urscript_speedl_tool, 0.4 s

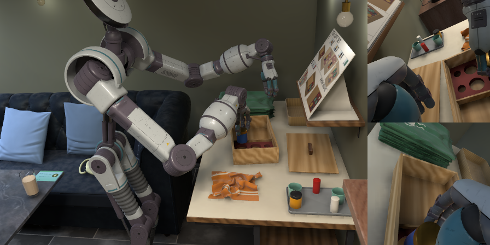R 214 898 1691, -4 99 -10, 51 11 85, 49, tips 21 24 153, 30 93 155, 6 93 154. L 387 771 1854, 0 100 0, -20 0 98, 30, tips 21 -33 153, 30 -83 155, 6 -83 155. Base. Camera 1025, -4 44 90, 100 9 0

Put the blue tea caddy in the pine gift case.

speedl(in_tool([0.005, 0.006, 0.069, -0.01, -0.01, 0.00]), a=5) # right
rq_move(181) # right
set_thumb([0.000, 0.000, 0.000]) # right
set_index([0.000, 0.000, 0.000]) # right
set_middle([0.000, 0.000, 0.000]) # right
speedl(in_tool([0.000, 0.000, 0.000, 0.00, 0.00, 0.00]), a=5) # left
rq_move(191) # left
set_thumb([0.000, 0.000, 0.000]) # left
set_index([0.000, 0.000, 0.000]) # left
set_middle([0.000, 0.000, 0.000]) # left
set_base([0.000, 0.000, 0.000])
